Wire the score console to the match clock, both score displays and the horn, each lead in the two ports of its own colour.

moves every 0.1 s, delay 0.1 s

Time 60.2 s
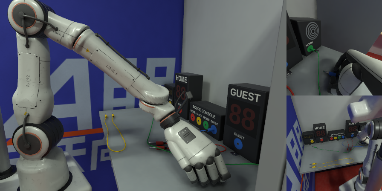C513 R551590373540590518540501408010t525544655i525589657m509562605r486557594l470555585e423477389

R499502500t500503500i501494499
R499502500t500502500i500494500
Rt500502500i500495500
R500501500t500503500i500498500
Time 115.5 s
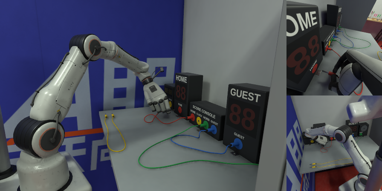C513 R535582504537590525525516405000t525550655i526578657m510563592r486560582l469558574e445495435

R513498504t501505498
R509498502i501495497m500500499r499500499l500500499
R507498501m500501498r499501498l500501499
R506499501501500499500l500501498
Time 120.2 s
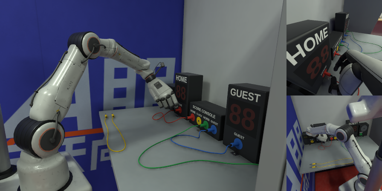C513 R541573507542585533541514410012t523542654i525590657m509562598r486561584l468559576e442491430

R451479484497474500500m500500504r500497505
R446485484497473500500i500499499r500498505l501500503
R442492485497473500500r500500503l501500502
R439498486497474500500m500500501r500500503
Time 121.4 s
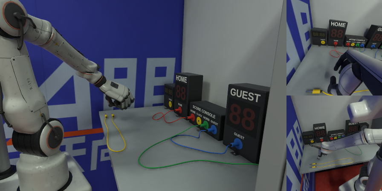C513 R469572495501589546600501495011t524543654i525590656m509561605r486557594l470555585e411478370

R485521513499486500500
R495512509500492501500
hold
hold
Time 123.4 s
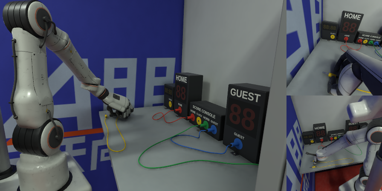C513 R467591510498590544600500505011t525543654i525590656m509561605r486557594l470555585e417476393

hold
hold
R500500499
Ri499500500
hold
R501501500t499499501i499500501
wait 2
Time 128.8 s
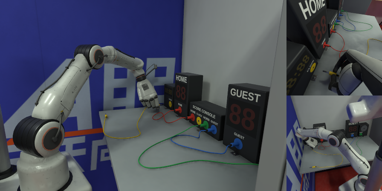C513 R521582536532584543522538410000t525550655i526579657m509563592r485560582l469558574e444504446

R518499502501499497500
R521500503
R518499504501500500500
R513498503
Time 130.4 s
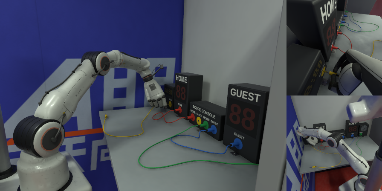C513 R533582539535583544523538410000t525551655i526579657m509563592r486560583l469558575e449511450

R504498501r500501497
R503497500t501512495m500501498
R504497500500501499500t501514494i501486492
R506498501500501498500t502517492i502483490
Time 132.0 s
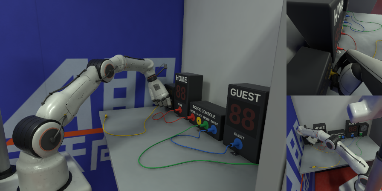C513 R541582542538581544522538410000t520553653i526580657m509564589r486561580l469559572e453519454

hold
R511498501
hold
R510498501
R507498500
R502498498500499499500
R499499497
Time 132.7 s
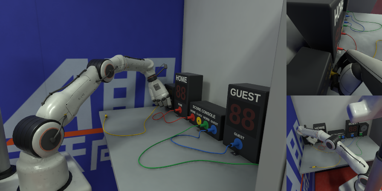C513 R541582542538581544522538410000t519553653i526580657m509564589r486561580l469559572e453518454

R497499497
hold
R498498497t507522488i505477485m500500499r500501499
Ri505476485
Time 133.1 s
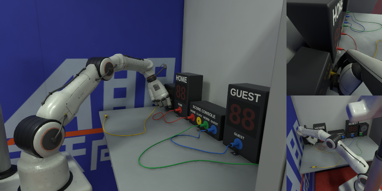C513 R540582542538581544523538410000t521552654i526579657m509564589r486561580l469559572e452516453

Rt506524487i505475484
R499498498t505519491i504481489
R500498499t501507497i501493496
R500499499t500499500i500501500
R499498498i500501500
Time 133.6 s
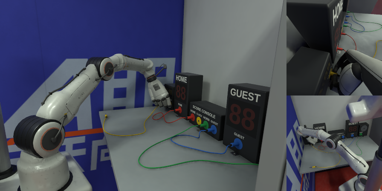C513 R540582542538581544523538410000t521552654i526579658m509564589r486561579l469559572e452517453

R498497498t501498500i500502500
R495495498t500498499i500502499
R493492497t500494500i499507499m500499503r500499502l500499502
R487486493499496499500t502491500i499511498m500499508l501496504
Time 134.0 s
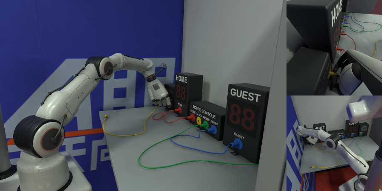C513 R539581541538581544523538410002t521550654i526582658m509564589r486561579l469559572e452515453

R480481489497490499500t503494500i499509499m500499508r500497508l500499506
R469476484496486499500t502497500i499503500m499500509r500498505l501499504
R463477479496485499500t501500501m499500508r500496506l501499508
R458478474495483499500i500499500m500499507r500497505l501499506
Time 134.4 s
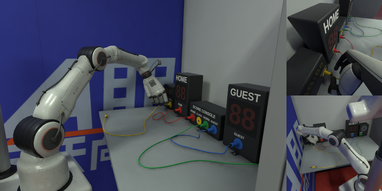C513 R531574538534582546535535413014t523542654i524592656m509563598r486558586l469557578e445503445

R455481471494483499500t501500500l501500505
R452485469494483498500m500500502r500500503
R450488466495482498500r500501502
R448490464495482498500
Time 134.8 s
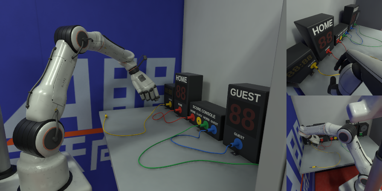C513 R511566526524584548558527423013t524542654i524591656m509562605r486555591l470556584e432486426

R447493464495481498500r500501502
R447497466495481497500
R447500465495481497500
R447503467495481497500
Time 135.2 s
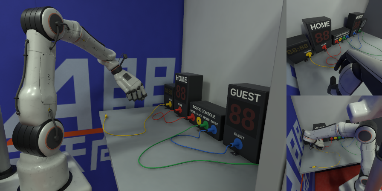C513 R487564511515586548579519442013t524542654i524592656m509562605r486557593l470556584e419477401

R447507468496481496500
R446513471496480496500
R447519476496478496500
R454527486497478495500
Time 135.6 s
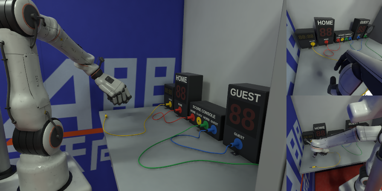C513 R466566499509588547592511463013t524542654i524592656m509562605r486557594l470556584e414477378

R464533499498479495500
R477532507498482497500
R489524510498487498500
R497514508499493500500
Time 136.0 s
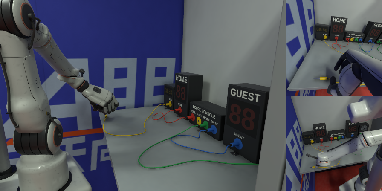C513 R447580496501589545600501496013t524542654i524592656m509562605r486557594l470556584e416478372

hold
hold
R501499500
hold
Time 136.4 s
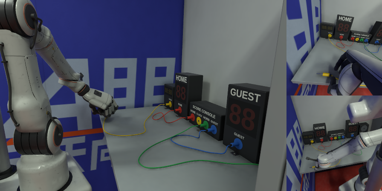C513 R446583498499590544600501502013t524542654i524592656m509562605r486557594l470556584e416477375

R502503505
R504509514501502499500
R503513518
R500512513
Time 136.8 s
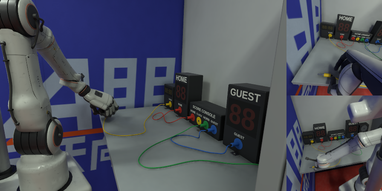C513 R447585501499590545600500501013t524542654i524592656m509562605r486557594l470556584e416477379

R499508507
R500505503
R500504501t500505500i501495500
R500503499
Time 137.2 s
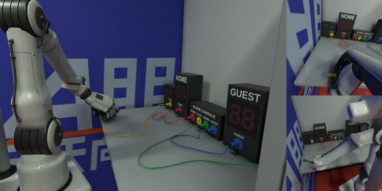C513 R447590505500589545600500500013t524542654i524592656m509562605r486557594l470556584e416476387

R500503499i500495500
R500503499t500502500i500495500
Ri500495500
Rt500502500i501495500
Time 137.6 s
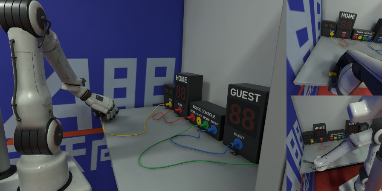C513 R447591505500589545600500500005t524547654i525586657m509562605r486557594l470556584e416476388

Rt500503500i501495500
Rt500504500i501495500
Rt499500500i500499500
Rt500501499i500498498r499501499
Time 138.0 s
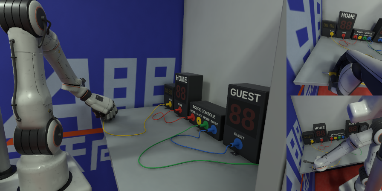C513 R446591505500589545600500500001t525549655i526580657m509562605r486557594l470556584e416476388

Rt500504498i500495497m500500496r500500496l500500497
R501498499t500507497i501493496r500500496l501500496
R501495499t500505498i501495498m500500495r500500496
R501492500t500504499i500497499m500500495r500500496l501501496
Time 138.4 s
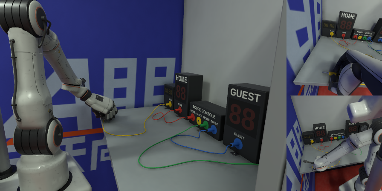C513 R446591505500589545600500500000t525549654i526579656m509562603r486557591l470556582e416476388

R501486499500503500500t500503499i500498500r500500496
R502478497500507500500m500500496r500501496l500501497
R508469492500511501500m500500496r499501497l500501497
R517462486500515502500t501505498i501496498m500500496r499501497l500501497
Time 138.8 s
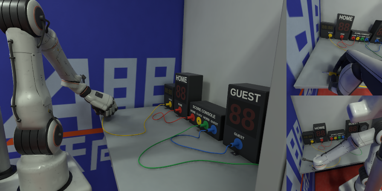C513 R447587505502589545600500497000t525549654i526579657m509562597r486557586l470557578e416476385

R527462478500518502500i501495498m500501496r500501497l500501497
R535466472500519501500t500506497i501494497m500501497l500501497
R541474468500519501500t500507497m500501497r500502498
R545481467500519501500i501494497m500501498r499502498
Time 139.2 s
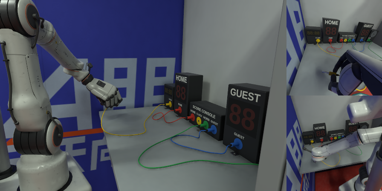C513 R458570496511589544596503471000t525550654i526579657m509563591r486558582l469559574e415477377

R546488467500518501500
R548493467499518500500t500508497i501493497r499502498
R549498467500518500500
R550503468500518500500
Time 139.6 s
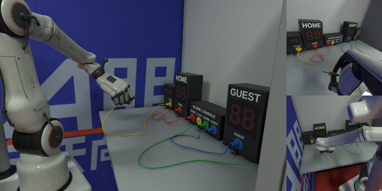C513 R475564484518589541587505451000t525550654i526579657m509564589r486560580l469559573e412478374

R550507469500518500500
R550510471500517500500
R551513473500517500500
R551516474500518499500
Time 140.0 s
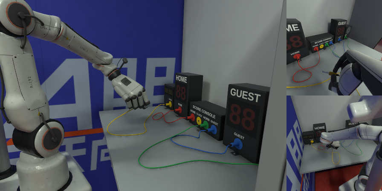C513 R496566471526590536572508431000t525550655i526579657m509564589r485561579l469559572e411477380

R551518478500518499500
R551520480500518500500
R552521485500518500500
R552521490500518499500
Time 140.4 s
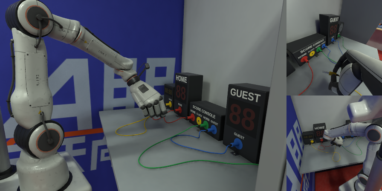C513 R521574459533590529549510414000t525550655i526579657m509564589r485561579l469559572e420477393

R547519495500516499500
R538514500501514499500
R527508502501510499500
R515503502
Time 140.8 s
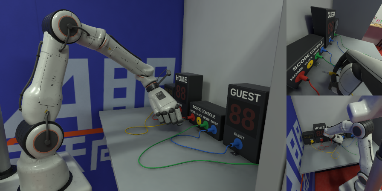C513 R541582457538590521528511405000t525550655i526579657m509564589r485561579l469559572e436481408

R507500501
Rt501507497i501494497
R500500499500500499500t501504498i501496498
Rm500500501r500500501
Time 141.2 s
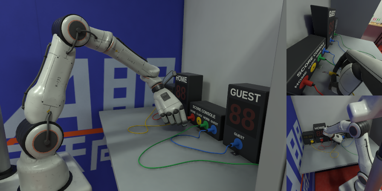C513 R546583458539590520524511404000t525550655i526579657m509564589r485561579l469559572e439483411

Rt500504498m500499502l501500501
R503499500500501500500r500500502l501499502
R511499502500505500500m500499502
R518499504501507499500
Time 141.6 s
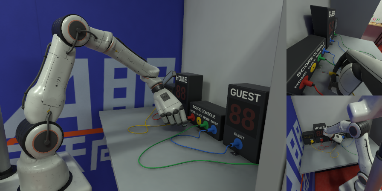C513 R546583458540590520524511403000t525550655i526579657m509563591r486561581l469559573e440483411

R520499505m500500501
R517499504500501500500t500505498m500501500
R512498502m500501498r500500499l500501499
R508499502t500504498i500497499
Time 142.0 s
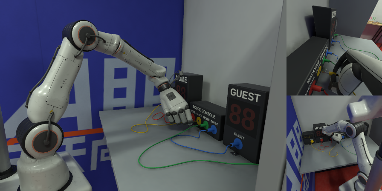C513 R554583460541589517517511402000t525550655i526579657m509563592r486561582l469558574e446487416

R506498502m500500499
R504499501m500500501l501500501
R502499500r500500501l501499501
Rm500500502
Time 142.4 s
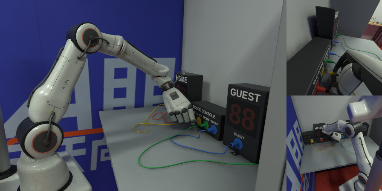C513 R557582461541590517517511402000t525550655i526579657m509564591r486560581l469559574e448488418

hold
hold
R502499500501500499500t500505498i501495498m500499501l501500501
R504499501t501509496i502492495
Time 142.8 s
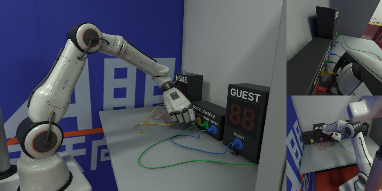C513 R557582461541589517517511402000t525550654i526579657m509563592r486560582l469558574e448488418

R504499501500500499500t501512495i502488494m500500499l501500500
R503499501500500499500m500501498r500500498l500501498
R503499501500500498500t501514494i502488494m500501497r500501498
R504499501t502516492i503486492r500501498
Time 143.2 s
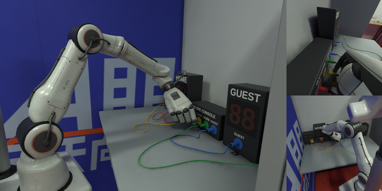C513 R559582462543589518517511402000t524551654i526578657m509563591r486560581l469559574e449488418

R505499502501500498500t503518491i503483491
R507499502501500498500t504521489i504481489l500500499
R508499502500500498500t504522488i501478486r499500499
R508499504t506524486i499476483m500500499
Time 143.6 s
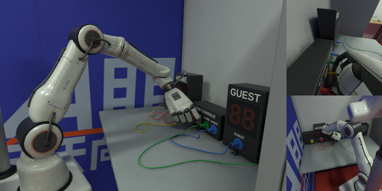C513 R561582462546587518517511402000t522552654i529579658m509564590r486561580l469559572e449489419

R508499503501500499500
R510499503
R513499504t507523487
R515499505
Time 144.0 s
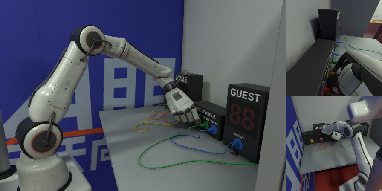C513 R563582463546587518517512402000t520553653i526579657m509564589r485561580l468559572e451490420

R513499504
R510499503
R510499503
R511499504
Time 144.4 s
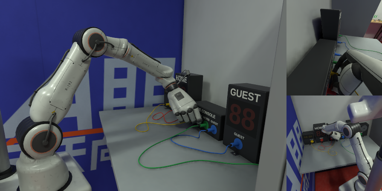C513 R565582464546587518517512402000t520553653i526580657m509564589r485561580l468559572e453491421

hold
hold
R510499503
hold
R509499503
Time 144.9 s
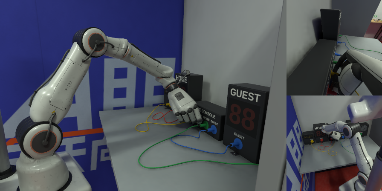C513 R565582464547587518516512402000t519553653i526580657m509564589r485561580l468559572e453491421

R506499502
R502499500
R499499499
R497499498
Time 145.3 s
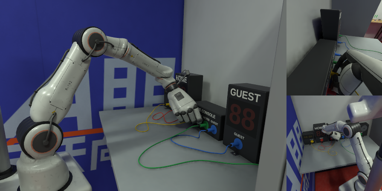C513 R565582464547586519517512402000t519553653i526580658m509564589r485561580l468559572e452491420

R497499498
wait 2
R499499499t503512494i502487492
R500499499t499500500i500499500
R499499499t500499500i500501500
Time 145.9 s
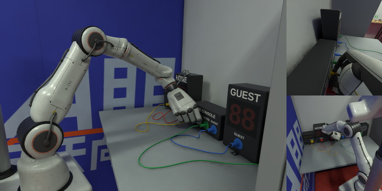C513 R565582464546587519518512402000t521553654i527579657m509564589r485561580l468559572e452490420

R497498499t500498500i500502500
R495496498t501498500i500502500
R492492497t500497500i500503500
R484484495t502492500i499509499m500499506r500499502l501498504
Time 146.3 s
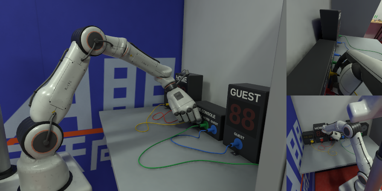C513 R564581463546587519517512402001t520550654i526581658m509564589r485561580l468559572e451490419

R475476491t502493500m500499508r500497509
R461468485t503496500i499505499m500499508r500499507l501498508
R450465480t502500501i499500500m499500509r500499504l501499506
R447466479t501495501i499505500m499500508r500500503
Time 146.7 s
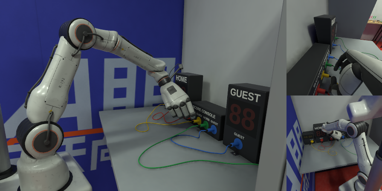C513 R553572460547586519518512402012t523543654i525590657m509562597r485558587l469557577e441484412

R451470480t499489502i498510500m500500506r500500503l501500502
R462478485t496486508i497515508r500500503l501500502
R476486490t495489510i497511510r500500503l500500502
R489493495t498494507i498506507l500500502
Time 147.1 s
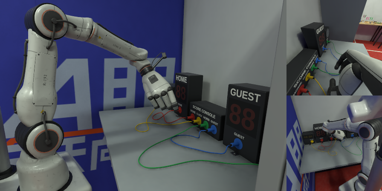C513 R533559452547586519518512402027t522533658i523600659m509562605r486558590l470556582e425477398

Rt501497503r500499502l501499502
Rr500499502
hold
hold
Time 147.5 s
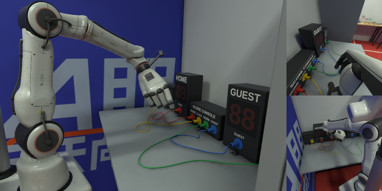C513 R530558451547586519517512402036t521526665i521606666m509562605r486557593l470555585e423477396

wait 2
R500500500
hold
R499500499
hold
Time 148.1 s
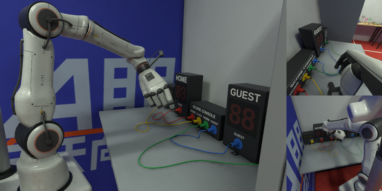C513 R530558451546587519517512402037t521526665i521606666m509562605r486557594l470555585e423477397

hold
hold
hold
hold
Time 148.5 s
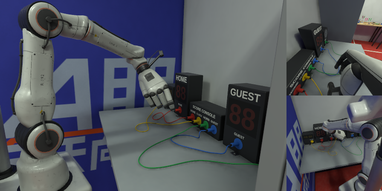C513 R530558451546587519517512402037t521526665i521606666m509562605r486557594l470555585e423477397

hold
hold
hold
hold
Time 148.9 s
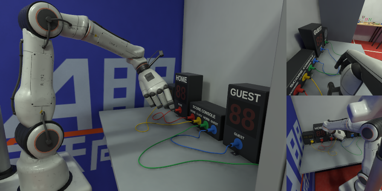C513 R530558451546587519517512402037t521526665i521606666m509562605r486557594l470555585e423477397

done
